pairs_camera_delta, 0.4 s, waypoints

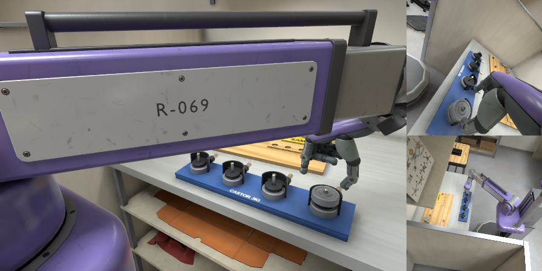R 234 77 472, 7 92 39, -69 -24 69, 38, tips 15 8 122, 15 86 123, 6 36 85, -9 31 77, -18 32 67. Base. Camera 365, -7 -92 -39

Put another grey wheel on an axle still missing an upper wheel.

position x=-33 y=-59 z=+147 rotation rx=+0.5 ry=+8.0 rz=+3.2 grip=+1 thumb thumb_x=+0 thumb_y=+0 thumb_z=+0 index index_x=+0 index_y=+1 index_z=+0 middle middle_x=+0 middle_y=+0 middle_z=+2 ring ring_x=+0 ring_y=+0 ring_z=+0 little little_x=+0 little_y=+1 little_z=+3 | base forward=+0 left=+0 turn_left=+0.0
